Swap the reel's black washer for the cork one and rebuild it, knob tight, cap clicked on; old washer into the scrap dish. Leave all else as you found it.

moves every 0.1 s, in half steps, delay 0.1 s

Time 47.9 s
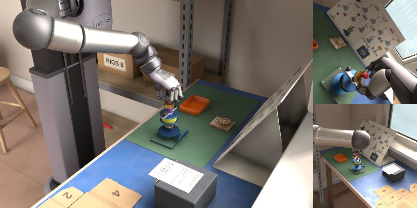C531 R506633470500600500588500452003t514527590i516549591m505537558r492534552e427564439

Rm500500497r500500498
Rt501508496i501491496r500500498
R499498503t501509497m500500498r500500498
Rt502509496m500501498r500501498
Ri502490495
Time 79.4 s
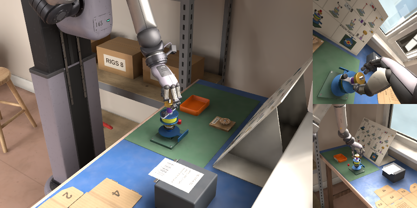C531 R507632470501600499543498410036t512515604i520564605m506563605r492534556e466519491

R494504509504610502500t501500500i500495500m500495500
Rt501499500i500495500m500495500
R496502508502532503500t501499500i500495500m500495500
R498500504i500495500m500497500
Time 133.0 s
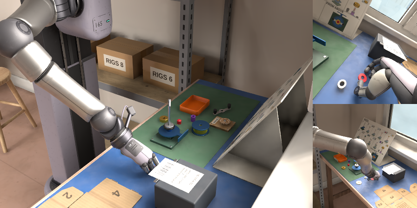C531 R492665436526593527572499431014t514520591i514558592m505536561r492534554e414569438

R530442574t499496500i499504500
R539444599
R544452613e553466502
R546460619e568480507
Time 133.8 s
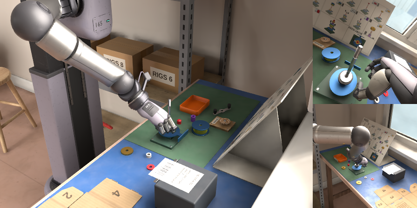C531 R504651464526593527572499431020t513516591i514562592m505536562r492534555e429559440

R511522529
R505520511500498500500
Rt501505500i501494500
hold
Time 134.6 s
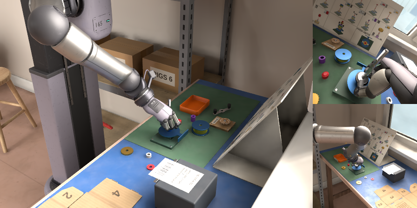C531 R507654471526593527573500431014t514520591i514556592m505536562r492534555e436562441

Rt500505497i501494496m500500498r500500498
Rt501508497i502492496m500500497
Rt500507497i501492496r500500497
R499498503t501508497i502490496m500500497
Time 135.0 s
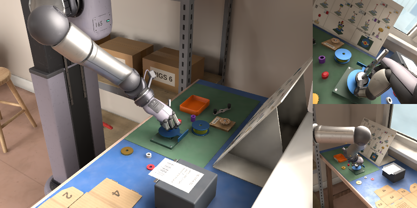C531 R507654471525593527573500431014t514520591i514556592m505536561r492534554e436562441

R499486503t500508497m500500497r500500498
R499470503r500500498
R501442502
R499416503m500500497r500500498
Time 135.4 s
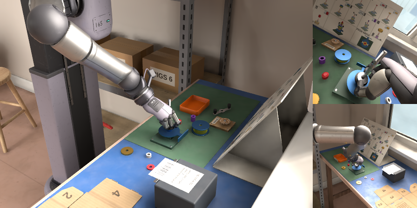C531 R507652471525593527573500431013t514520591i515556592m505536557r492534551e435561441

R499398503
R499392503r500501498e461422510
R499394503e461426515
R498402501m500501499r500501498e460432516
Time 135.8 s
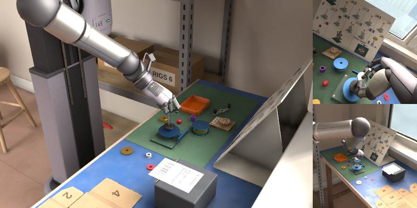C531 R507638471526593527573500431013t514520591i515556592m505536554r492534549e431550442

R493430493
R481464479
R465504456
R447538434
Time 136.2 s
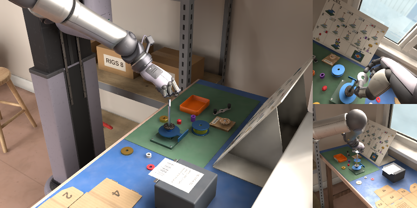C531 R505625470526593527573500431014t514520591i515556592m505537553r492535547e424541444

R435564421
R429578415
R426586415
R428592416498502501500
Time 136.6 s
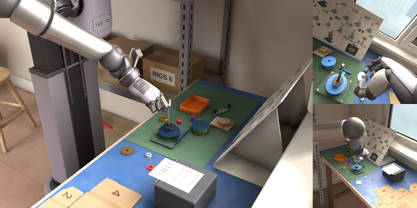C531 R496633458526593527573500431014t514520591i515556592m505537553r492535547e411548441

R431598419
R436602422
R444602434
R455598449
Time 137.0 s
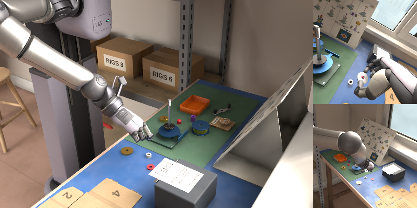C531 R485649444526593527572500431014t514520591i515556592m505537553r492535547e401559441

R470582467
R483562483500500500500t501506497i501492497m500500499r500501499
R494538495t500503499i500497499r500501500
Rt500499500i500501500m500500501r500499500
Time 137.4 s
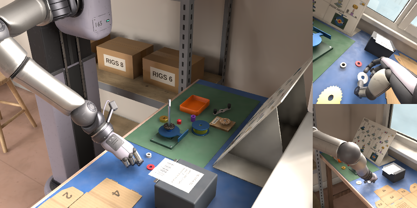C531 R479663437526593527572500431014t514520591i515556592m505537553r492535547e400568441

Rt499498500i500502500m500500501r500499501
Rt499496500i500504500
Rt499498500i499505500m500499502r500500502
Rt500499499i499503499m500500505r500499505
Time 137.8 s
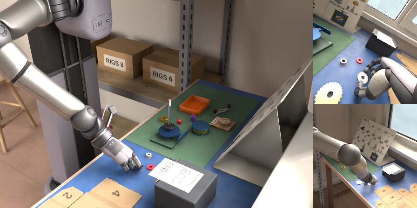C531 R479666437526593527572500431017t513518591i515558592m505537554r492535548e400570441

Rm500500505
Rm500500505r500499505
Rm500500504
R501496502r500500503
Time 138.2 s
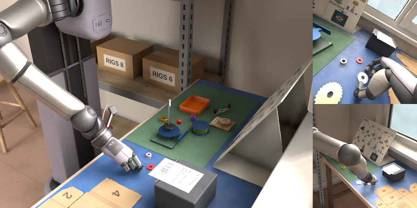C531 R479666437526593527572500431019t513518590i514561591m505537559r492534553e400570441

R503482505m500500502
R509464513
R528448537e506474501
R552442564t500497500i499504500
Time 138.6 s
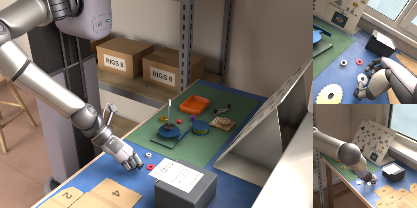C531 R479663438526593527572500431019t513518590i514561591m505537562r492534555e400569441

R569444589t500494500i499506500
R579450601t500495500
R585460609
R586468611
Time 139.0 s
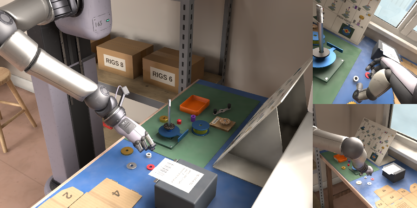C531 R489654450526593527572500431026t513513590i513566591m505537562r492534556e407564439

R583484606
R575498594e608514508
R552518568e583528511
R531532542
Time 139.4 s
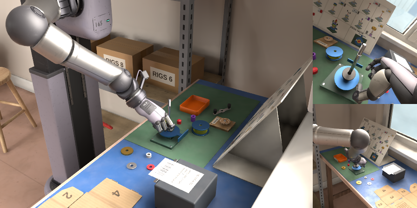C531 R503651466525593527572500431027t513512590i513567591m505537562r492534556e426562439

R514530520
Rt500502500i500497500
Rt500504500i500495500
hold
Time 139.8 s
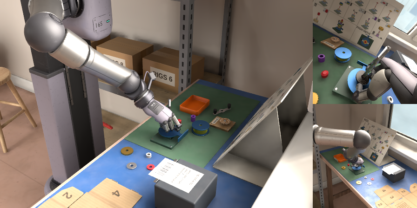C531 R507656471526593527572500431027t513512590i513566591m505537562r492534556e433567440

Rt501504500i501495500
Ri501495500
Rt500501500i500497500
Rt499499500i500498499
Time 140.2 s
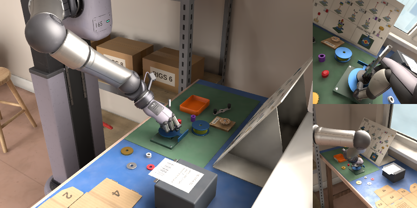C531 R507656471526593527572500431020t514516590i514561592m505537562r492534556e433567440

Rt499502499i500496498m500500498r500500498
Rt500505499i501495498m500500497
Rr500500497
Rt501506499i501493499m500500497
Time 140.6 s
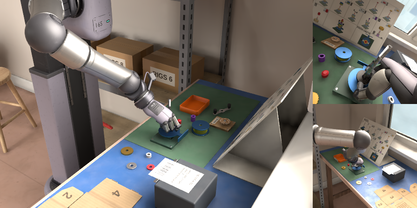C531 R507656471526593527572500431019t513516590i514559591m505537561r492534554e433567440

R500494500t501506499m500500497r500500498
R501480502i501493498r500500498
R499458503t500506498m500500497r500500498
R499430503
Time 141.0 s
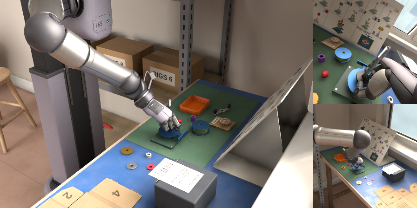C531 R507655471526593527572500431018t514517591i514559592m505537557r492534552e433566440

R499408503i501492497m500500498r500500498
R499396503m500500498r500500498
R499392503e463430506
R499390503e461432510
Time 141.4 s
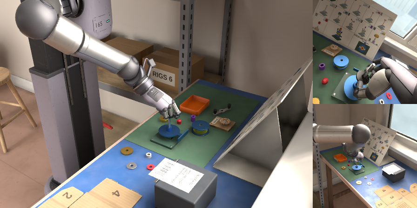C531 R506642471526593527572500431018t514518591i514559592m505537555r492534549e429557440

R502402506500498500500m500501499r500501499
R507426514497492499500
R516458530496482498500
R526486548493468497500
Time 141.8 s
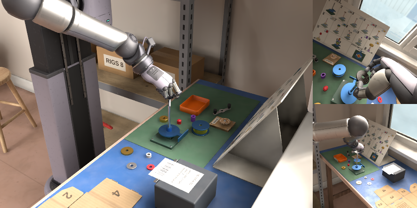C531 R507626472526593527573500432018t514518591i514559592m505538553r492535548e424546442

R533506562492458496500r500501499
R538520569492454496500
R537528571492452496500
R537532571492452496500
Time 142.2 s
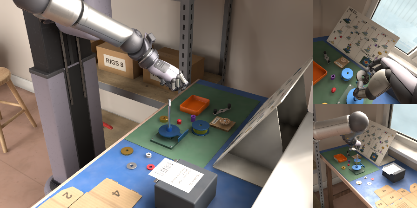C531 R511625480522593528585496448018t514518591i514559592m505538553r492536547e431545443

R537534571489452495500e563526510
R537536571489452495500
R536538570489450495500
R536540570492450496500
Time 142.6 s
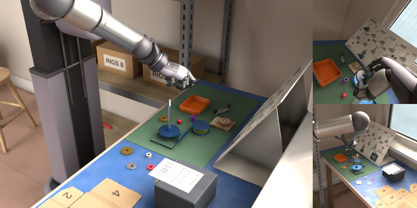C531 R517631491516595528596492473018t514518591i514559592m505538553r492536547e442548445

R535542568492452496500
R532544568492452496500
R532548568491452494500
R533550565491452494500
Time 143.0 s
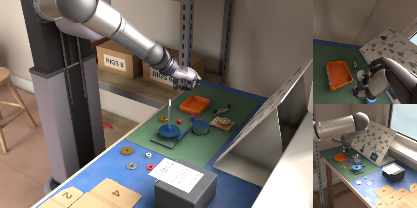C531 R523638502511596527599489501018t514518591i514559592m505538553r492536547e453552450

R530552562491452494500
R531554559491452497500
R528554554491452497500
R524554549492456496500
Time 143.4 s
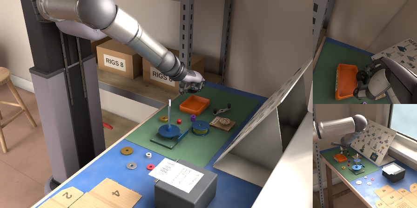C531 R528647512506597525595487528018t514518591i514559592m505538553r492536547e463558456

R516544537495466496500
R509528523496480498500
hold
hold
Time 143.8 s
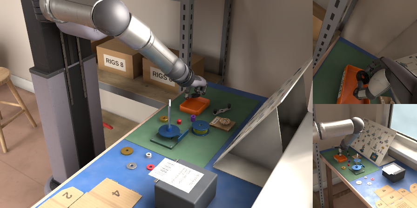C531 R531654519503597522587487548018t514518591i514559592m505538553r492536547e469564461

hold
hold
R501512502
R501524502500502500500
R499534503
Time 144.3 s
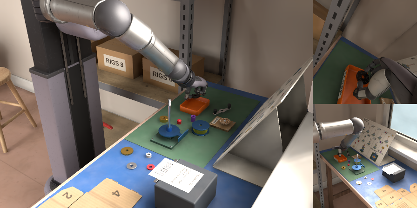C531 R531655519503598521586487549018t514518591i514559592m505538553r492536547e470565462

R499536503
R498534501
R498530501t499504499i501494498
R498520501t499501499i500498499
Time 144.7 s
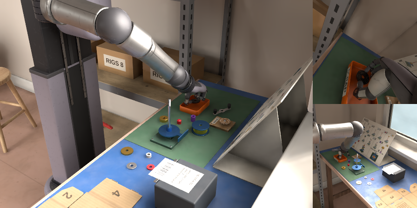C531 R531661519503598522587487548018t514518591i514559592m505538553r492536547e470570462

R501510502t500499500i500501500
Rt500497500i500502500
Rt500496500i500503500
Ri500504500
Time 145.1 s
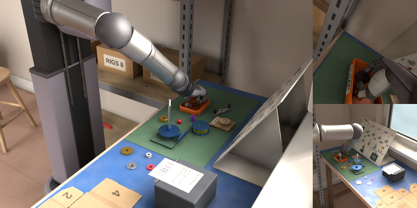C531 R531664519503598522587487548020t514517591i514561592m505538553r492536547e470573462

Rt500499500m500499504r500499504
Rm500498506r500498505
Ri500500499m500499506r500498506
R498490501m500500505r500499505
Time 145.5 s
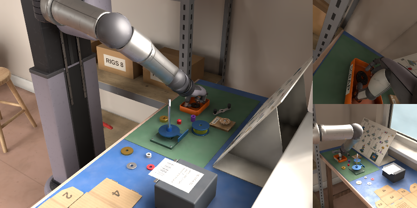C531 R532664519503598522587487548024t514514591i514564592m505537556r492535550e470573462

R498474501m500500504
R500460500500504500500m500500503
R501452497502510499500
R505456489504522499500t499499500i499502500
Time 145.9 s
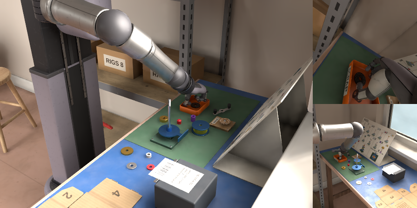C531 R531661519503598522587487548023t514514591i514564591m505536562r492534555e470570462

R511468480506534501500
R515480473507544503500
R519488467508548502500e485508481
R519494465508550502500e483516483
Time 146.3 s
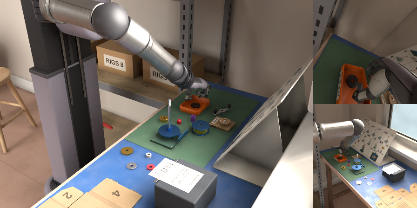C531 R533655516506597523593486533025t513513591i513566591m505536562r492534555e468566460

R518498463508550502500e481522484
R519498465508550502500e486522487
R519498465508550502500e489524491
R519500465508552502500
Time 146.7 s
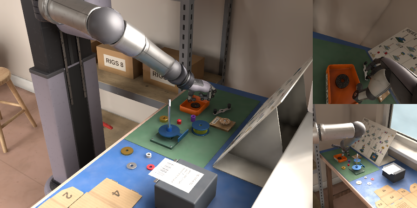C531 R537654510512596526599486505025t513513591i513566591m505536562r492534555e466569457

R519498465508552502500
R519500465507550503500
R519500465507550503500
R520500466508550502500
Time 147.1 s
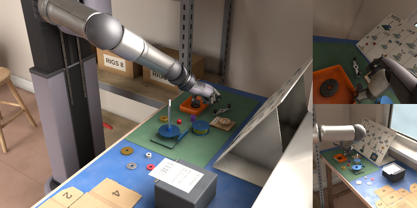C531 R540654504519595526596488476025t513513591i513566591m505536562r492534555e465572457

R519500465508550502500
R519500465508550502500
R519498465508550502500e506520508
R520498466508552502500
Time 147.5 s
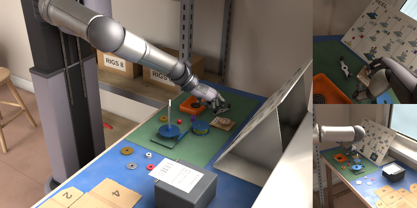C531 R543654498525594524586491449025t513513591i513566591m505536562r492534555e465574458

R520500466508552502500
R520500466507550503500
R519500467507550503500
R519498467508550502500
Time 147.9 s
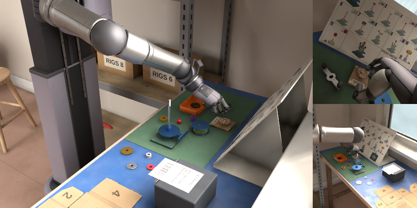C531 R547654492530593521568495426025t513513591i513566591m505536562r492534555e467577460

R519498467508548502500
R515498473506540501500
hold
hold
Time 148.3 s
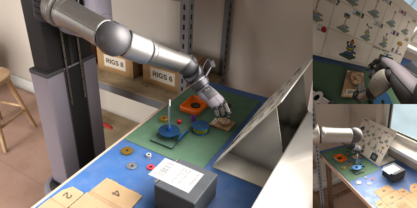C531 R550654487534593516546499411025t513513591i513566591m505536562r492534555e470579463

R502498499500504500500
hold
hold
R510512508
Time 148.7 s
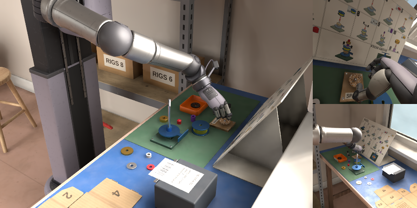C531 R551654486535593515541499409025t513513591i513566591m505536562r492534555e470579464

R518526512
R518538512
R510538508
R502528503
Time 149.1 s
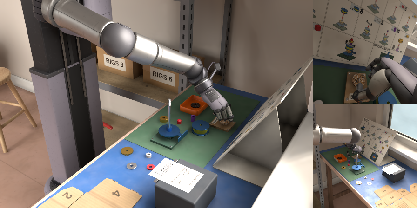C531 R553658487535593515541499409025t513513591i513566591m505536562r492534555e472582467

Rt501504500i501496500
Rt501505500i501495500
hold
Rt500502500i500495500
